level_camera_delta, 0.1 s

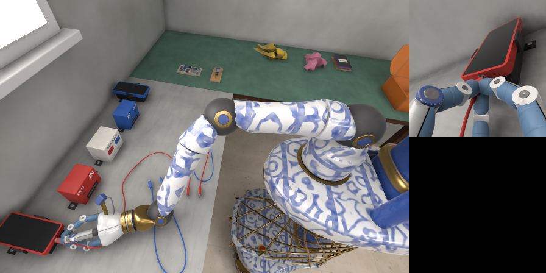R -340 600 135, -96 6 -27, -7 89 44, 2, tips 0 -6 145, 7 5 146, -8 10 146. Base. Camera 1447, 4 76 64, 100 -5 0

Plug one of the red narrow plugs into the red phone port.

R497500500500501500498t500512493i497498498m513485489 B500500500
